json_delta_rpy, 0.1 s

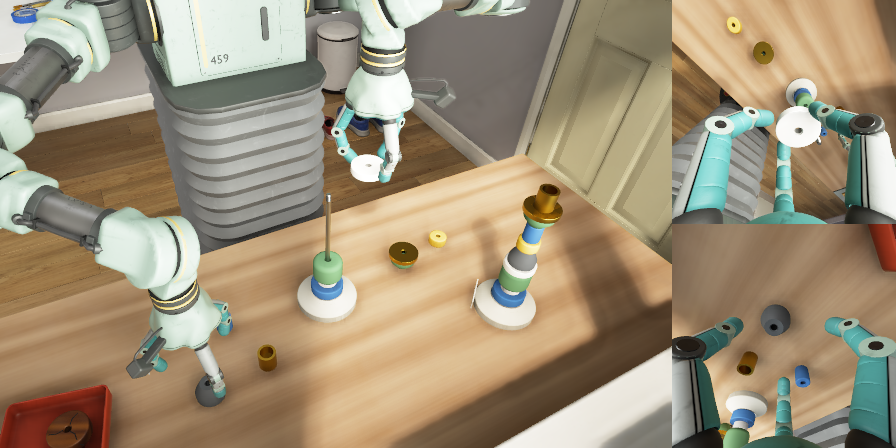R 544 -246 69, 1 4 -100, -99 -16 -2, 102, tips 0 -59 147, 51 30 147, -52 30 146. L 465 84 286, 0 1 -100, 99 -15 0, 47, tips 0 40 147, 19 -11 143, -28 -17 146. Camera 991 -264 724, -65 35 -68, 46 89 2

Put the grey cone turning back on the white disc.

{"right": {"position": {"x": 1.0, "y": -1.1, "z": -0.4}}, "left": {"position": {"x": 0.6, "y": -12.9, "z": -1.3}, "rotation": {"roll": 0.1, "pitch": 0.0, "yaw": 0.0}, "grip": 0.22}}
